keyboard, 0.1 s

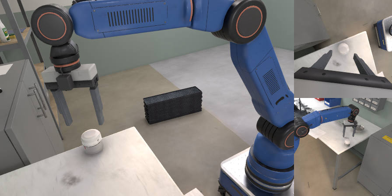R -220 323 477, 0 100 0, 100 0 -9, 90. Camera 442, -5 49 87, 99 10 0

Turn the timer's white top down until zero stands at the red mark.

> d1 f15
